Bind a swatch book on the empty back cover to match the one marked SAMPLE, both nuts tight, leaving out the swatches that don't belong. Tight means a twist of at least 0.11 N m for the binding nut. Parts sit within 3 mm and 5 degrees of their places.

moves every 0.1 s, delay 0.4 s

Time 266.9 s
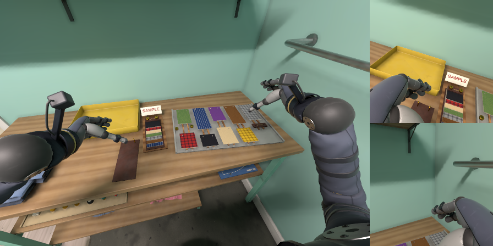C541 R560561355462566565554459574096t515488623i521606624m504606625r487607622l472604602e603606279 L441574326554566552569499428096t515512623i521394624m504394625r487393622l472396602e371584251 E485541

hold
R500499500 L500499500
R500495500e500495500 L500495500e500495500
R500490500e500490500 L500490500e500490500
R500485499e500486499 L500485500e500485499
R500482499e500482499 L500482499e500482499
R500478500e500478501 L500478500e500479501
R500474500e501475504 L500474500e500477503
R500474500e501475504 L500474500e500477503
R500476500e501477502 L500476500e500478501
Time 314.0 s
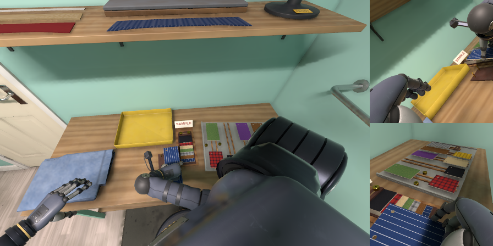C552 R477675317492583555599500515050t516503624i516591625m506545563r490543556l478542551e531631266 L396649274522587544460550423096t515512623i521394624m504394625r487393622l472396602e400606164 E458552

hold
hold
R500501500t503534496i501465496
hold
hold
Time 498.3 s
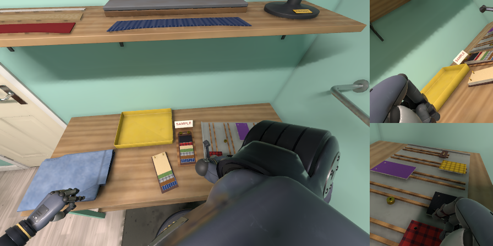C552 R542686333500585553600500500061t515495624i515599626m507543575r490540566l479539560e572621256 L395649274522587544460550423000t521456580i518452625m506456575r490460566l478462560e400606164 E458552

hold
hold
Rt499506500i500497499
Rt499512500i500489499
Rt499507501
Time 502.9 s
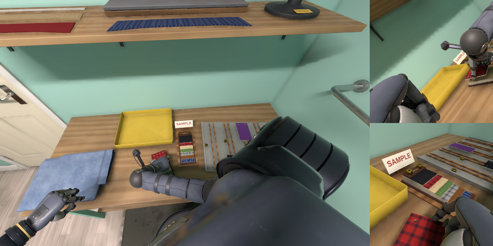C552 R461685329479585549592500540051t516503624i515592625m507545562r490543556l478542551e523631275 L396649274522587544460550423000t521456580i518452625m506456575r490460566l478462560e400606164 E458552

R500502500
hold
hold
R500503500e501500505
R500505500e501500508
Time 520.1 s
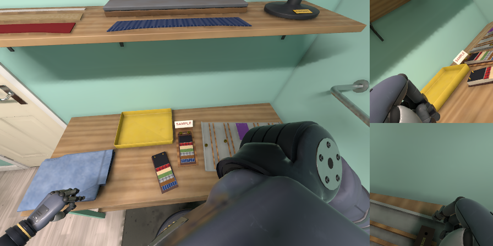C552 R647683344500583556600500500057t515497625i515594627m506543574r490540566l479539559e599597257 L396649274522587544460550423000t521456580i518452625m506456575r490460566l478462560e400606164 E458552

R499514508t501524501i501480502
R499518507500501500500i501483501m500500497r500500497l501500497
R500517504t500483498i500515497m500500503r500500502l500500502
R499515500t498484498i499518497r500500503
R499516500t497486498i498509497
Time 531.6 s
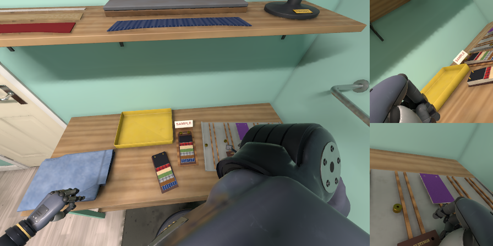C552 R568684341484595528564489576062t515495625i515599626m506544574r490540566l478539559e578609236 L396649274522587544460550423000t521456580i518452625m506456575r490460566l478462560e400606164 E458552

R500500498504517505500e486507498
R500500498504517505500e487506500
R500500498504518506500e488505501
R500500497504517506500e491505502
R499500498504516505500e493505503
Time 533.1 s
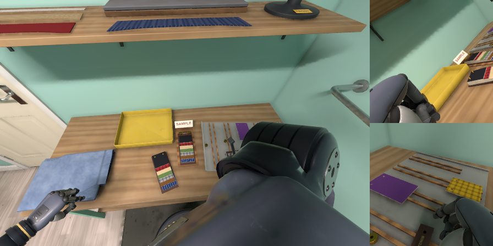C552 R569683339492585552599500515062t515495625i515599626m506544574r490540566l478539559e560618234 L396649274522587544460550423000t521456580i518452625m506456575r490460566l478462560e400606164 E458552

R500516505e509503515
R500513501e507501510
R500507499e504500505
hold
Rt499508500i500493500
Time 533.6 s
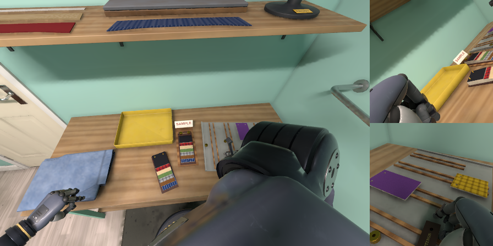C552 R568689342493585553599500514062t515495625i515599626m506544574r490540566l478539559e564619240 L396649274522587544460550423000t521456580i518452625m506456575r490460566l478462560e400606164 E458552

Rt498511500i500489500
Rt499511500i500489500
Rt499509501i500491501m500500499r500500499
Rt499519500i500482501m500500497r500500497l501500497
Rt499529499i501472500
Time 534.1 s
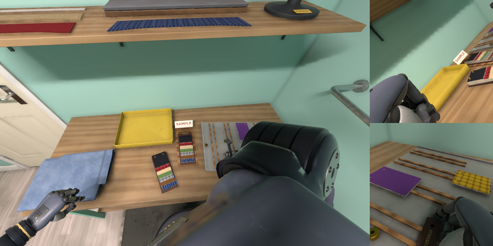C552 R568691342493585553599500514058t517497625i515597626m506544574r490540566l478539559e566619242 L396649274522587544460550423000t521456580i518452625m506456575r490460566l478462560e400606164 E458552

R500498500i501472499m500500497r500500497e504499501
R500491500t500528498i502471498m500500497r500500497l501500498e513495503
R494481500t501528498m500500497l501500498e522490505
R484472499500499500500m500500497r500500497l500500498e529487510
R470472497500498500500i501472498m500500497l500500498e527490516
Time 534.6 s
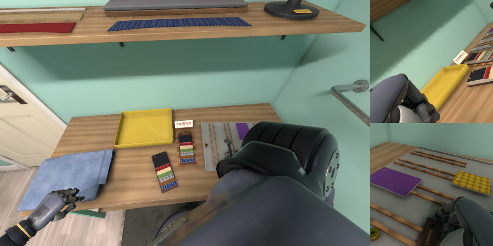C552 R568691342493585553599500514050t517503625i515592626m506544572r490540563l479539557e566619242 L396649274522587544460550423000t521456580i518452625m506456575r490460566l478462560e400606164 E458552

R457480495500497500500m500500497r499500497l500500498e515498518
R450486495500496500500e501506518
R448488496500496500500t502529498m500500497r500501498l500501498e491511516
R448489495500496500500e484513514
R447491495500496501500e483513519
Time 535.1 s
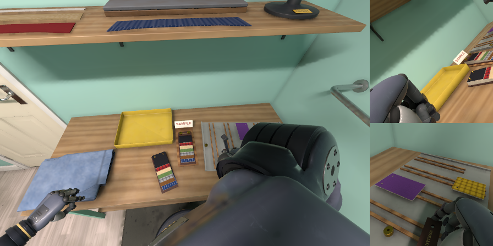C552 R559680341492585553599500515050t516502625i515591626m506544567r491540559l479539554e577615246 L396649274522587544460550423000t521456580i518452625m506456575r490460566l478462560e400606164 E458552

R447492495500497501500m500501499r499501499l500501499e479515518
R448494495499497500500e472516513
R448496495499496500500e467516508
R448497495500496500500r500502499l500501500e465514507
R447498495500496500500e463513507
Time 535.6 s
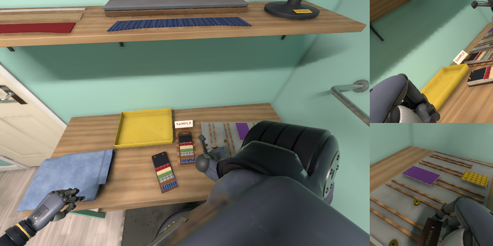C552 R531674338488584552598500522050t516502625i514591626m506544563r490541557l479540552e573620255 L396649274522587544460550423000t521456580i518452625m506456575r490460566l478462560e400606164 E458552

R447499495500496501500e462511507
R447501495500496501500e462508506
R448502494500495500500e461506507
R448505494500495500500e461504507
R449510495500496500500e463503514
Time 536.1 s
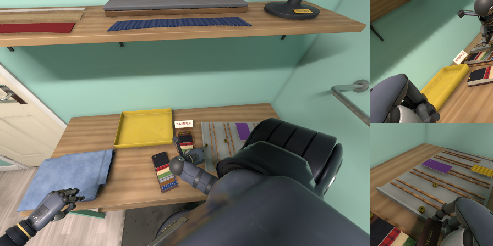C552 R503672336485585551596500528051t516502625i514591626m506545563r490543556l478542551e555628260 L396649274522587544460550423000t521456580i518452625m506456575r490460566l478462560e400606164 E458552

R450515495500497501500e468502527
R455520496500497501500e470500530
R464520497499497500500t500529498e474498525
R476515497e481497519
R487508498e490498513
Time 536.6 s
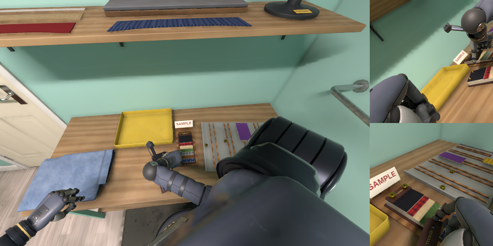C552 R475676333482585550594500535051t516502625i514591626m506545563r490543556l478542551e534631265 L396649274522587544460550423000t521456580i518452625m506456575r490460566l478462560e400606164 E458552

R496503499e497499506
R500501500
hold
hold
R499500503
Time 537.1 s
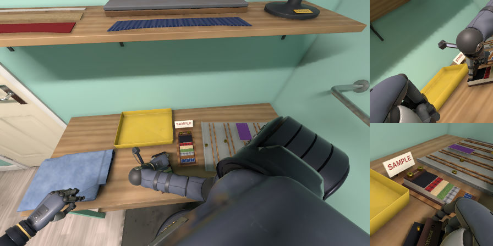C552 R461683331480585549592500538051t516502625i514591626m506545563r490543556l478542551e522630277 L396649274522587544460550423000t521456580i518452625m506456575r490460566l478462560e400606164 E458552

R497501506
R495502511
R494503514
R495503512500499500500
R497502508
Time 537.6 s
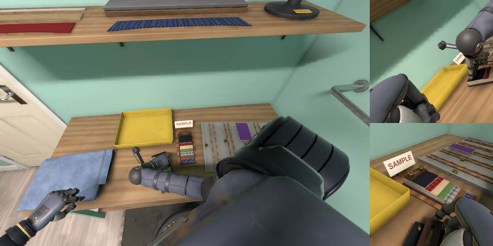C552 R460683332480585549592500538051t516503625i514591626m506545563r490543556l478542551e522630278 L396649274522587544460550423000t521456580i518452625m506456575r490460566l478462560e400606164 E458552

R499502504
R500503501
R500503499
R500503500
R500503500
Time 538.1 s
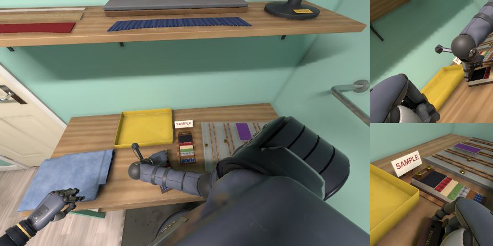C552 R458685337479585549592500539051t516503625i514591626m506545563r490543556l478542551e519629281 L396649274522587544460550423000t521456580i518452625m506456575r490460566l478462560e400606164 E458552

R500502500
hold
hold
R500502500
R500504500
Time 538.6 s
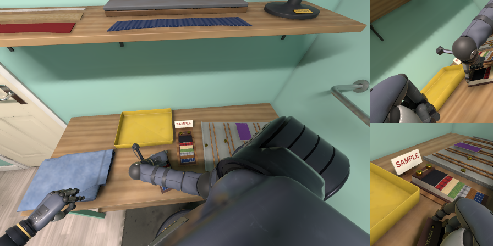C552 R458687337479585549592500539051t516503625i514591626m506545563r490543556l478542551e518629281 L396649274522587544460550423000t521456580i518452625m506456575r490460566l478462560e400606164 E458552

R500504500
R500503500
R500502500
hold
hold
R501502500
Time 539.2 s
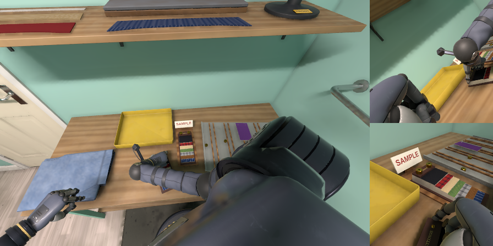C552 R458688337479585549592500539050t516503625i514591626m506545563r490543556l478542551e518629281 L396649274522587544460550423000t521456580i518452625m506456575r490460566l478462560e400606164 E458552

Rt500522500i502479500
R500502500t500507500i501493500
Rt500499500i500501500
Rt499498500i499502500
Rt499497500i499503500
Rt500497500i500504500
Rt499493500i500507500m500499505r500498504l501498503
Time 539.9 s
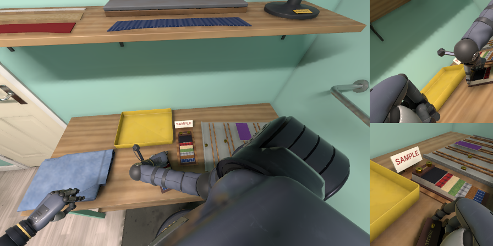C552 R458689337479585549592500539052t516502625i515592626m506545563r490543556l478542551e518629281 L396649274522587544460550423000t521456580i518452625m506456575r490460566l478462560e400606164 E458552

Rm500498507l500499503
Rt499496500i500503500m500498507r500498507l501498505
Ri501501500m500500506r500500504l500499503
R500498500t500499500m500501504r500500504
R501491500i500501500m500501503r500500502l500500502
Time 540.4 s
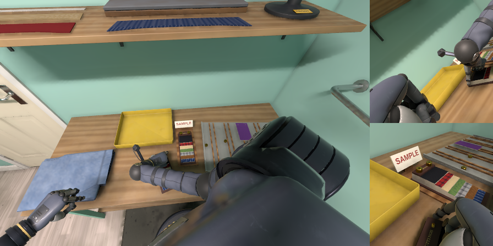C552 R458689337479585549592500539063t515494625i515600625m506544566r490542558l478541553e517629281 L396649274522587544460550423000t521456580i518452625m506456575r490460566l478462560e400606164 E458552

R503484501t500505500i500497500r500499503l501499503
R513478503499496498500t500512500i500489500m500500501
R525477506498491496500t500511500i500488500e536504509
R538481510496487494500t500511500i500489500e551502513
R547486512495484493500t500512500i500488500e559498514
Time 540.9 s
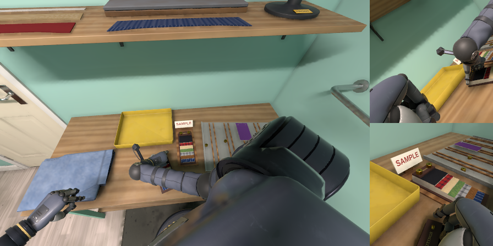C552 R458686337479585549592500539066t515492624i515601625m506543574r490541564l478540557e518629281 L396649274522587544460550423000t521456580i518452625m506456575r490460566l478462560e400606164 E458552

R550489513495483493500t500512500i500488500e562493515
R549490513495483493500t500510500i500489500e561488517
R546490513495482492500t500509500i500488500e558483517
R545492512496482492500t500509500i500495500e555477517
R547495512496483493500t500509500i500494500e556471518
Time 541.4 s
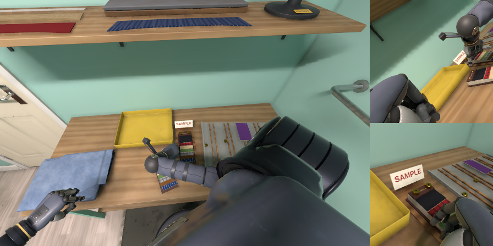C552 R475677341478590539582495557037t515510625i515582626m506543574r490540566l479539559e538630285 L396649274522587544460550423000t521456580i518452625m506456575r490460566l478462560e400606164 E458552

R551497513495484493500t500502499i500494499e556464519
R552500514495484493500t501510498i501485497m500500498r500500498l500501499e553458519
R551503513495484493500t500503499i500496499m500501500r500501500l500501500e547454519
R548507512495483493500t501512498i501491498m500500498r500500498l500501499e540452520
R545510512495483492500t499497501i499507502m500500501r500500501l500500501e532453521
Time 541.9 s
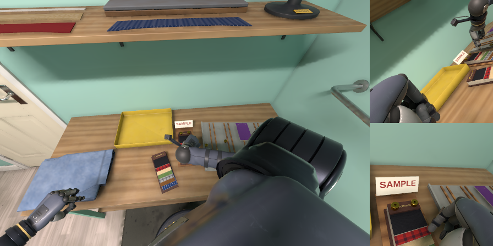C552 R501673347481595524558492581017t515524625i515569626m506543574r490540566l479539559e570619294 L396649274522587544460550423000t521456580i518452625m506456575r490460566l478462560e400606164 E458552

R546513513495483492500e524454520
R547514513495483493500e519454520
R548514512495483493500m500500501e513457519
R545513511496484493500e508464517
R534509509497488494500
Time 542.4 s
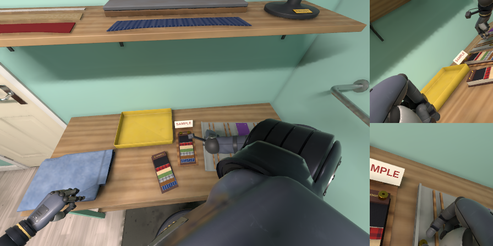C552 R527676354489599510529494595007t515531624i516562625m506543573r490540565l478539559e593595305 L396649274522587544460550423000t521456580i518452625m506456575r490460566l478462560e400606164 E458552

R522506506498492496500
R510503502499496498500
R504501500
hold
hold
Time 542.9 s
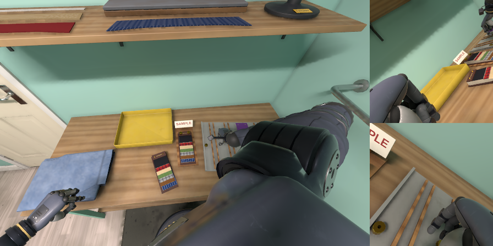C552 R549683359499600501502499600014t514526624i515567626m506544574r490540566l478539559e599576314 L396649274522587544460550423000t521456580i518452625m506456575r490460566l478462560e400606164 E458552

R503500502
R508500505
R516500509
R521500512
R519500510
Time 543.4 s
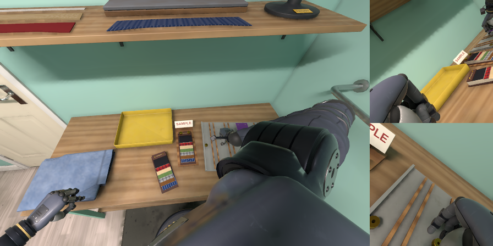C552 R551683359500600500500500600014t514526624i515567626m506544574r490540566l478539559e599574315 L396649274522587544460550423000t521456580i518452625m506456575r490460566l478462560e400606164 E458552

R513500507
R506499504
hold
hold
hold
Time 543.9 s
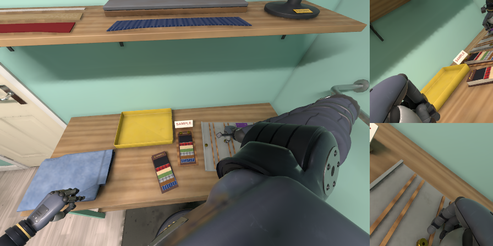C552 R559683364500600500500500600014t514526624i515567626m506544574r490540566l478539559e600570316 L396649274522587544460550423000t521456580i518452625m506456575r490460566l478462560e400606164 E458552

R500508500
R500515500
R500518500
R500516500
R500510499
hold
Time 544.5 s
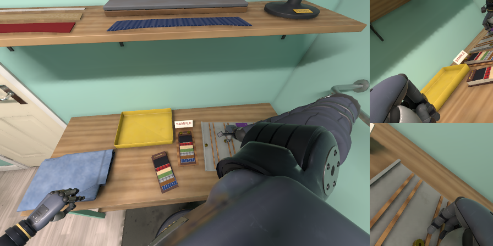C552 R560684365500600500500500600014t514526624i515567626m506544574r490540566l478539559e600571315 L396649274522587544460550423000t521456580i518452625m506456575r490460566l478462560e400606164 E458552

hold
R500501500t500505500i500495500
Ri500494500
Rt501505500i501493500
Rt501504500i501493499
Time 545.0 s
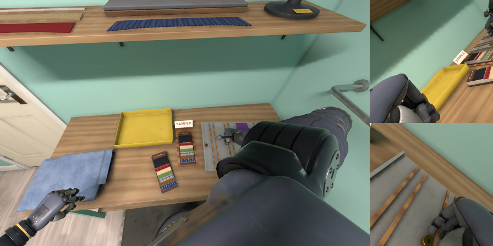C552 R560691365500600500500500600014t514526624i515567626m506544575r490540566l478539559e599578312 L396649274522587544460550423000t521456580i518452625m506456575r490460566l478462560e400606164 E458552

Rt501500500i501496499
Rt500506498i501491497m500500499r500500499
Rt501511497i502487496m500500497r500500497l501500497
Rt501515495i502485495
R500499500m500500497r500500497
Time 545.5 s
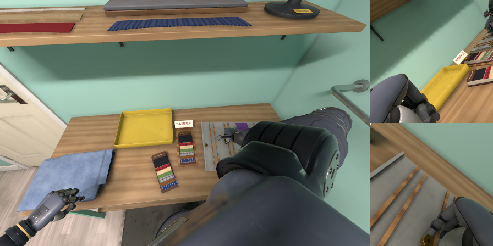C552 R560690365500600501500499600007t515531625i515563626m506544574r490540566l478539559e600578312 L396649274522587544460550423000t521456580i518452625m506456575r490460566l478462560e400606164 E458552

R500492500t501515495m500500497r500500497l501500498
R498483500m500500497l501500498
R485475496500498500500t501514496m500500497r500500497l500500498
R470472492499496500500m500500497l500500498
R456478489499494500500m500500497r500501497l500500498e494494511
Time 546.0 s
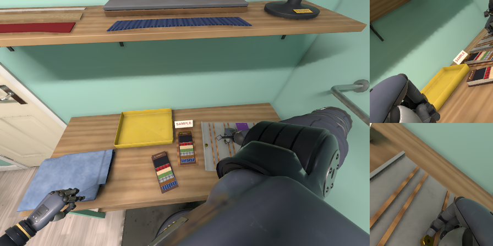C552 R560690365500600500500500600006t515532624i515561625m506544571r490540562l479539557e599578312 L396649274522587544460550423000t521456580i518452625m506456575r490460566l478462560e400606164 E458552

R449487487500493500500e493513503
R445492486500493500500m500500497r500501498l500501498
R445492486500493500500
R445492486500493501500
R445492485500493501500m500501498r499501499l500501499
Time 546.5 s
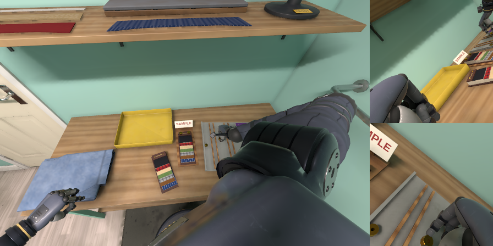C552 R546679361500600500494500600006t515532624i515561626m507544566r490541558l479539553e599570317 L396649274522587544460550423000t521456580i518452625m506456575r490460566l478462560e400606164 E458552

R445492486500493500500
R445492486500493500500e475534500
R445494486500493501500r500501499l500501500e470534500
R445496486500493501500e466535498
R445501486500494500500e462535497
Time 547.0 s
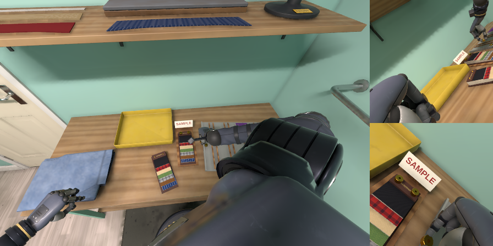C552 R517675353500600500481500598006t515532624i515561626m507545563r490542557l478541551e593586315 L396649274522587544460549423000t521456580i518452625m506456575r490460566l478462560e400606164 E458552

R446506486500494500500
R449514486500494500500
R454520487500494500500
R466518491500495501500
R478512495500497501500
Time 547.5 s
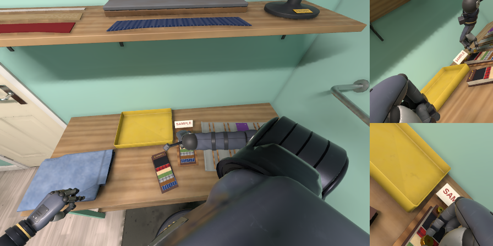C552 R487673346500600500469500595006t515532624i515561626m507545563r490543556l478542551e576605314 L396649274522587544460549423000t521456580i518452625m506456575r490460566l478462560e400606164 E458552

R490506498
hold
hold
hold
hold
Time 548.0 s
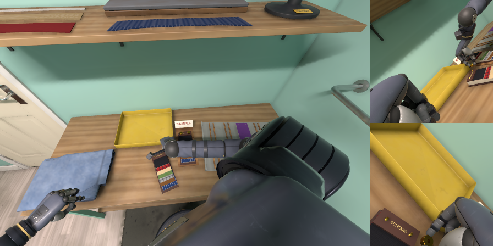C552 R469681341500600500462500592006t515532624i515561626m507545563r490543556l478542551e559617310 L396649274522587544460550423000t521456580i518452625m506456575r490460566l478462560e400606164 E458552

R498501499
R495501499
R491502498
R488502498
R489502499
R493501499
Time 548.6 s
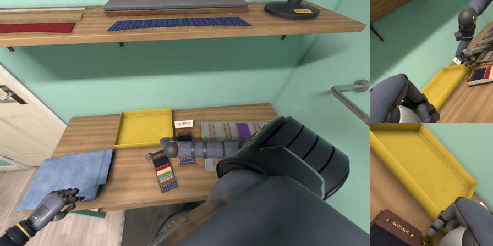C552 R468681341500600500462500592006t515532624i515561626m507545563r490543556l478542551e558618310 L396649274522587544460550423000t521456580i518452625m506456575r490460566l478462560e400606164 E458552

R498502499
R500503500
R500504500
R500504500e499499503
R500503500
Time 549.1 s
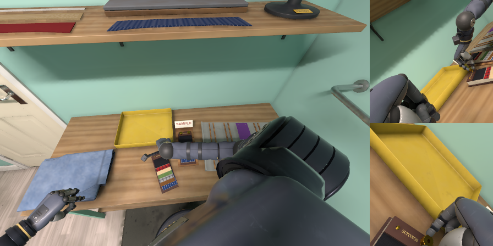C552 R463682340500600500462500592006t515532624i515561626m507545563r490543556l478542551e553620309 L396649274522587544460550423000t521456580i518452625m506456575r490460566l478462560e400606164 E458552

R500502500
R500501500
hold
hold
Rt501508498i501493498
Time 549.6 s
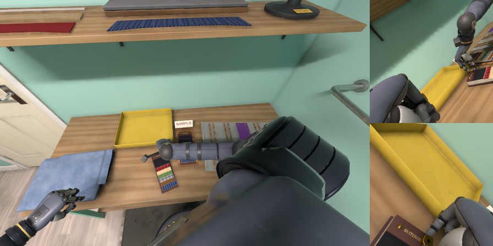C552 R463684340500600500462500592006t515532624i515561625m507545563r490543556l478542551e553619310 L396649274522587544460550423000t521456580i518452625m506456575r490460566l478462560e400606164 E458552

Rt500501500i500500501
Rt500498500i500502500
Rt500497500i500502500
Rt500496500i500503499
Ri499503500
Ri499504500m500499503r500499502l500499502
Ri500502500m500499504r500499503
Rm500499508r500498507l501498505
Rl501499503
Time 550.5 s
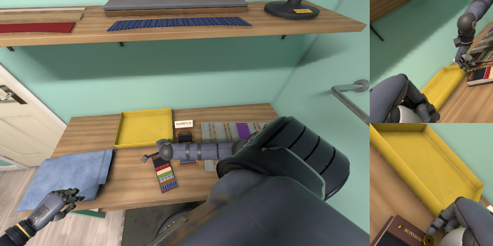C552 R463685340500600500462500592011t515528624i515563626m507545562r490543556l478542551e552619310 L396649274522587544460550423000t521456580i518452625m506456575r490460566l478462560e400606164 E458552

Rm500500503l501498504
R500499500m499500502r500500502l501499503
R500495500m499500502r500500502
R501488500r500500502l500500502
R512484503500502500500m500500502r500500502
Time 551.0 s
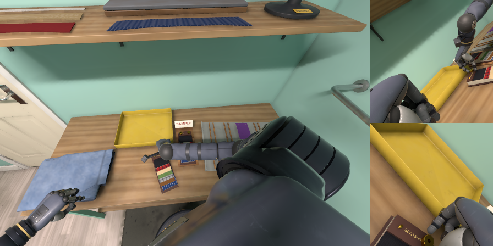C552 R463685340500600500462500592014t515526624i515567626m507543570r490540562l478540555e552620310 L396649274522587544460550423000t521456580i518452625m506456575r490460566l478462560e400606164 E458552

R530484508500505499500m500500502
R544485512500507500500
R549485513500508500500
R551487513500509500500e540475505
R551490513500509500500
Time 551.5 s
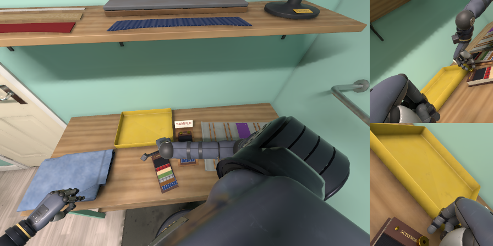C552 R465680341500600500463500593014t515526624i515567626m506543572r490540565l479539559e555618310 L396649274522587544460550423000t521456580i518452625m506456575r490460566l478462560e400606164 E458552

R551494513500509500500
R551497513499509499500
R552502514499509499500
R551508514500509500500e526471501
R549516513500509500500e521476500
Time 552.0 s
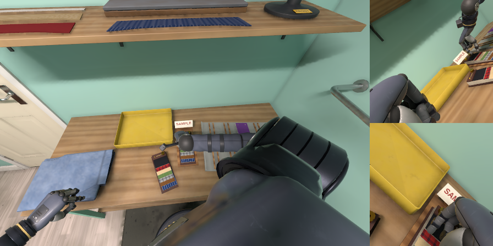C552 R490673347499600500477499597014t515526624i515567626m506543574r490540566l479539559e575607312 L396649274522587544460550423000t521456580i518452625m506456575r490460566l478462560e400606164 E458552

R545522512500508500500e515484497
R536522509500506499500
R525516506501504499500
R514510503
R505504501500501500500
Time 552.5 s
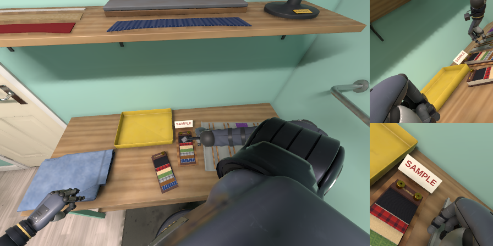C552 R517676355499600500493500600014t515526624i515567626m506543574r490540566l479539559e590592313 L396649274522587544460550423000t521456580i518452625m506456575r490460566l478462560e400606164 E458552

R501501500
hold
hold
R499507499
R499515499
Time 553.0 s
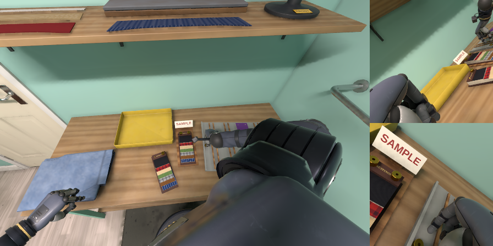C552 R529684357500600500500500600014t515526624i515567626m506543574r490540566l479539559e593590311 L396649274522587544460550423000t521456580i518452625m506456575r490460566l478462560e400606164 E458552

R499518499
R500516500
R500509500
R500503500
hold
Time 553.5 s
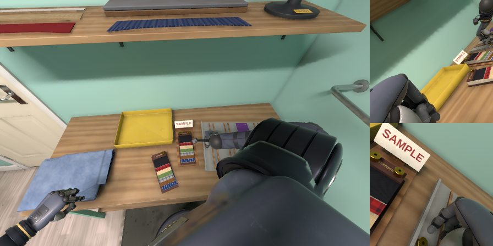C552 R529688357500600500500500600014t515526624i515567626m506543574r490540566l479539559e592593309 L396649274522587544460550423000t521456580i518452625m506456575r490460566l478462560e400606164 E458552

Rt500504500i500495500
Rt500505500
Rt500505500i500494500
Rt500504500i500494500
Rt501500500i500496499
Rt501505498i501492497r500500499
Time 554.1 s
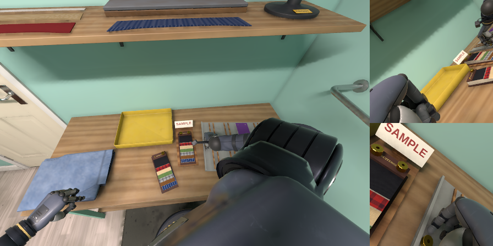C552 R529691357500600500500500600013t515527624i515567626m506543574r490540566l479539559e591596308 L396649274522587544460550423000t521456580i518452625m506456575r490460566l478462560e400606164 E458552

Rt501511497i502488496m500500497r500500497l501501498
Rt501514496i502488496
R500499499t501512497i502491497m500500497r500500497l501500497
R500493499t501512496i502489496m500500497r500500497l500500498
R499484500t501507498i501493498m500500497l500500498
